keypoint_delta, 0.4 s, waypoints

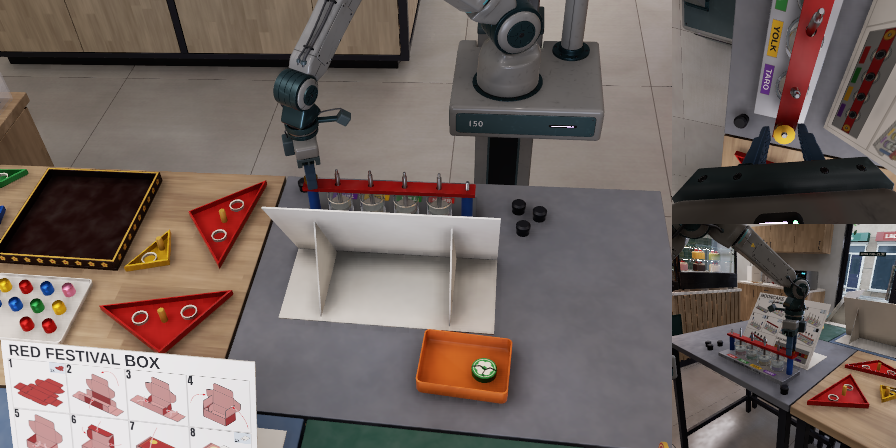R -165 1084 1272, 0 100 0, 15 0 -99, 39. Base. Camera 1202, -7 69 72, 99 10 0

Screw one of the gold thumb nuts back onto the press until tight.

R500500500511500466488500534 B500500500
